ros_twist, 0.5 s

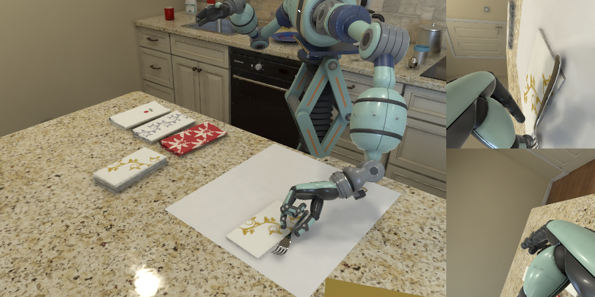R 447 -57 363, 2 100 7, 96 0 -27, 96, tips 15 -12 123, 21 106 124, 4 106 125, -13 107 122. L 299 814 32, 53 59 -61, -81 57 -14, 10, tips 15 -29 124, 16 -64 125, 6 -44 74, -10 -41 65. Camera 486 1499 638, -4 -87 -49, -100 5 -1

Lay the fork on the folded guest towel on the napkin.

right_twist: {linear: {x: 0.000, y: 0.000, z: 0.000}, angular: {x: 0.00, y: 0.00, z: 0.00}}
right_gripper: {position: 0.096}
right_thumb: {thumb_x: 0.000, thumb_y: 0.000, thumb_z: 0.000}
right_index: {index_x: 0.000, index_y: 0.000, index_z: 0.000}
right_middle: {middle_x: 0.000, middle_y: 0.000, middle_z: 0.000}
right_ring: {ring_x: 0.000, ring_y: 0.000, ring_z: 0.000}
left_twist: {linear: {x: -0.001, y: -0.001, z: -0.028}, angular: {x: 0.00, y: 0.00, z: 0.00}}
left_gripper: {position: 0.010}
left_thumb: {thumb_x: 0.000, thumb_y: 0.000, thumb_z: 0.000}
left_index: {index_x: 0.000, index_y: 0.000, index_z: 0.000}
left_middle: {middle_x: 0.000, middle_y: 0.000, middle_z: 0.000}
left_ring: {ring_x: 0.000, ring_y: 0.000, ring_z: 0.000}
